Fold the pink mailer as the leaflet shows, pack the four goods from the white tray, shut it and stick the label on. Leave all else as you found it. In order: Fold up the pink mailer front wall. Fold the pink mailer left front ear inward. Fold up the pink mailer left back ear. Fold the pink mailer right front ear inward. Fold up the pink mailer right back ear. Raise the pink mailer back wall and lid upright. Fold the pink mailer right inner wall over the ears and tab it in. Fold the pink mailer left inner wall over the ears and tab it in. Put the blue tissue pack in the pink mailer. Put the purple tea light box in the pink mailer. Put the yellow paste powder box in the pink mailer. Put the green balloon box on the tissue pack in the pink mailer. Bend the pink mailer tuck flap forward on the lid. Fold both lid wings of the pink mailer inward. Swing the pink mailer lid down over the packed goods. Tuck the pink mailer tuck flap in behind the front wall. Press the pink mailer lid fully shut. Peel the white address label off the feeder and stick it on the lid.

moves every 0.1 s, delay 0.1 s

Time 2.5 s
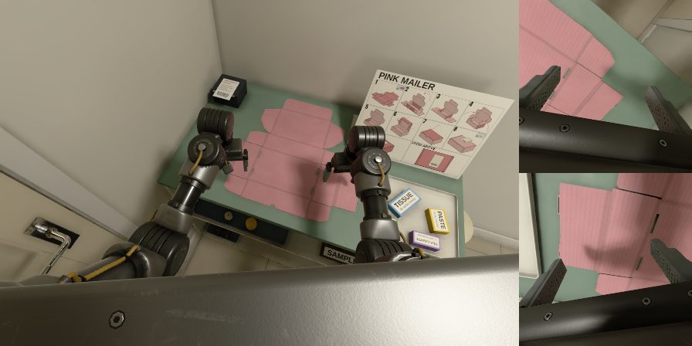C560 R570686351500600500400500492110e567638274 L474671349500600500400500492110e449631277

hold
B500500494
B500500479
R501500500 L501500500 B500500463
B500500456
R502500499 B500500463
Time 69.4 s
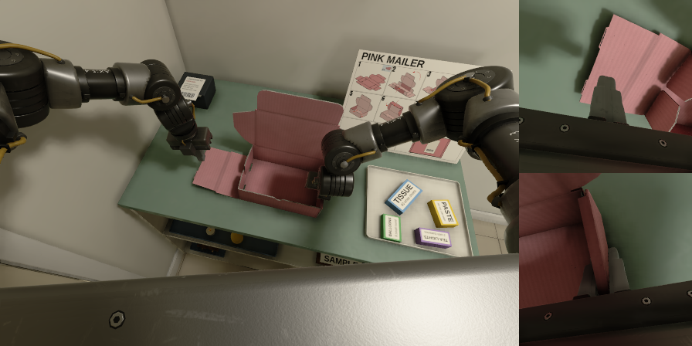C560 R550678341509591541597501476009e592578330 L453666357512599502599488491000e406563323

L483523507497513499500
L494510504499506500500
hold
hold
hold
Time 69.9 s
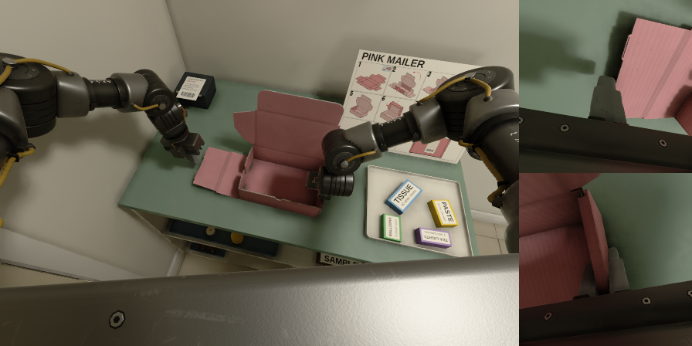C560 R550678342509591541597501476009e593578330 L447674358514599497596486477000e407568322

hold
L502500502
L503499502
hold
hold
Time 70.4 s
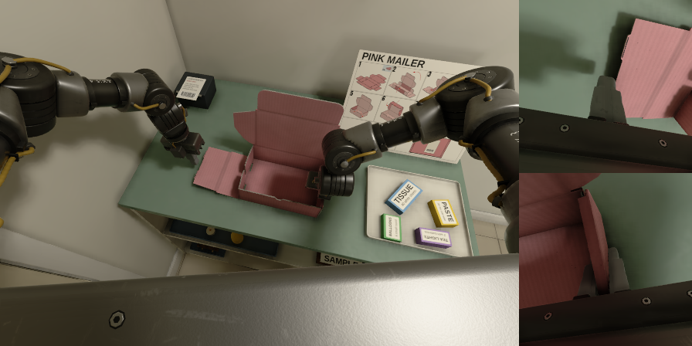C560 R550678341509591541597501476009e593578330 L448673358514599497596486477000e407568322

hold
R502514502 L503514502
R500514503504500499500 L505524503
R499514503504500499500 L508517502
L511499502e505495502
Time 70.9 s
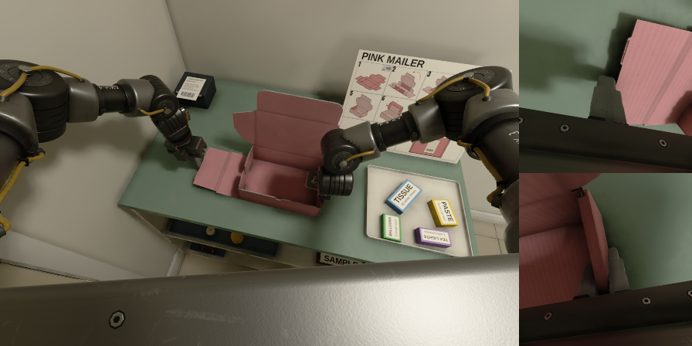C560 R550678342510591541597500476009e592578330 L449679359514599497596486477000e409571322

L512481500501500500500
L516470499502500499500
L523464499504500498500
L530463499507499497500
L535463500510499496500
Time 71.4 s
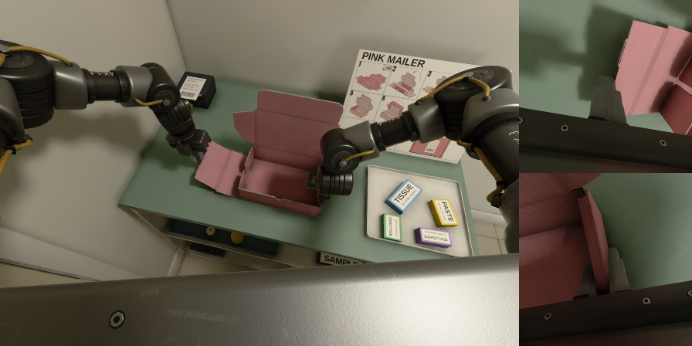C560 R550678342510591541597500476009e592578331 L455666358514599501596487476000e408564323

L537465501511498496500
L540470502513498497500
L543475501515498499500
L546481501516499500500
L547488500516499502500e538494510
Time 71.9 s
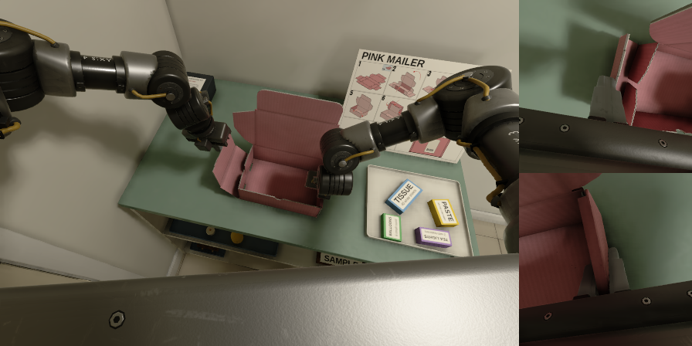C560 R550678342510591541597500476009e592578331 L473651357517596524597489476000e409556325

L545496499514499503500
L541502499512499503500
L533509499509499503500
L524513500506500502540
L511518501502500501540
